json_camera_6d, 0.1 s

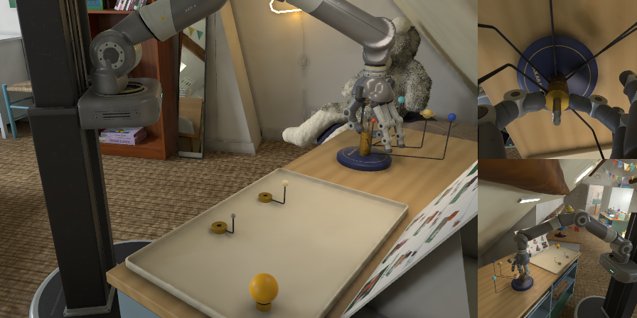R 376 -72 1225, 1 92 39, 59 31 -74, 28, tips 0 -27 157, 30 95 176, 0 24 159, -30 96 176. Base. Camera 1207, 0 -92 -38
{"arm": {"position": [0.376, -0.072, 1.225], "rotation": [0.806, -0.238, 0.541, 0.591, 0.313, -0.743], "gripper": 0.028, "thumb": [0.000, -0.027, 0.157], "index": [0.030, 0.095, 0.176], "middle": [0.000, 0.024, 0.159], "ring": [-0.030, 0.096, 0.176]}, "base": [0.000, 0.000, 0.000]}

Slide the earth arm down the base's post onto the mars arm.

{"arm": {"position": [0.375, -0.079, 1.222], "rotation": [0.806, -0.238, 0.541, 0.591, 0.312, -0.744], "gripper": 0.032, "thumb": [0.000, -0.030, 0.157], "index": [0.030, 0.095, 0.177], "middle": [0.000, 0.027, 0.159], "ring": [-0.030, 0.096, 0.176]}, "base": [0.000, 0.000, 0.000]}
